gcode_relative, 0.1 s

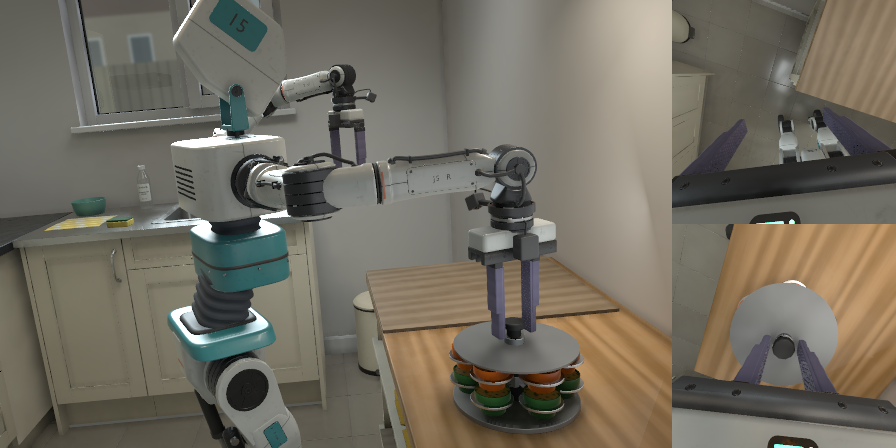R 263 -697 989, 0 0 -100, 98 -17 0, 45. L 428 103 1166, 0 0 -100, 0 -100 0, 128. Base. Camera -367 -1338 1373, 44 87 -22, 88 -47 -8

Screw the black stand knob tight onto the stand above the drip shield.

T1 G91 G1 X0.0 Y0.0 Z0.0 A0.0 B0.0 C1.3 S45.3
